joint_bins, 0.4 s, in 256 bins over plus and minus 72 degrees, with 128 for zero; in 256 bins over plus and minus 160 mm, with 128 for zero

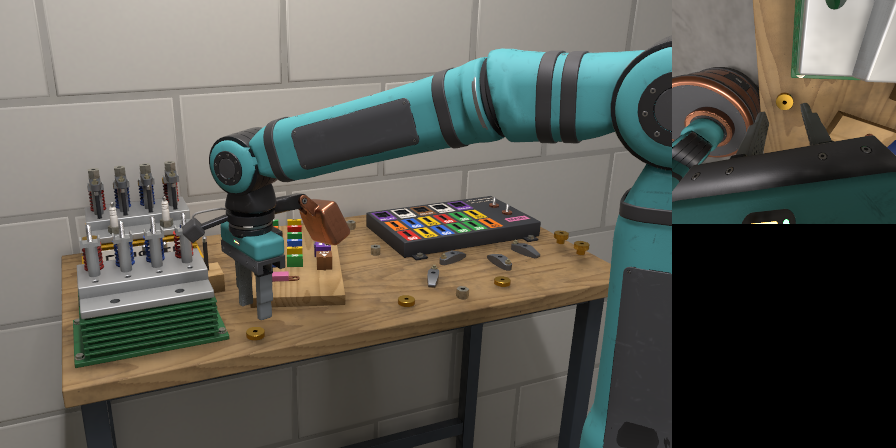R joints -30 -4 113 0 71 114, 526 270 58, 0 0 -100, 99 11 0, 46. Base. Camera -335 613 531, 82 -46 -35, -49 -87 0

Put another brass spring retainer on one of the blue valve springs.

128 129 131 128 124 128 107 128 128 128
